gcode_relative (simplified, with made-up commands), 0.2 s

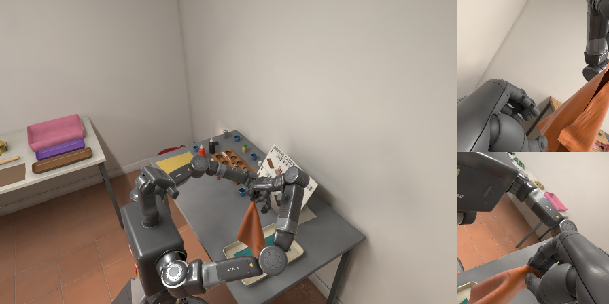R 430 -96 408, -14 19 -97, -56 79 24, 0, tips 15 47 121, 21 57 125, 4 54 124, -13 52 121, -27 54 109. L 511 6 228, -75 -63 -18, -58 77 -27, 30, tips 15 -25 124, 21 -69 126, 4 -71 125, -12 -70 122, -28 -73 109. Base. Camera -76 -811 1281, 38 72 -58, 87 -49 -2

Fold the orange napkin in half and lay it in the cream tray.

T2 G91 G1 X-0.1 Y-4.2 Z-2.5 A2.8 B5.1 C-1.0 S29.3
T2 M100 (thumb) 0.1 2.7 0.0
T2 M100 (middle) -0.2 1.7 0.0
T2 M100 (little) -0.1 2.0 0.0
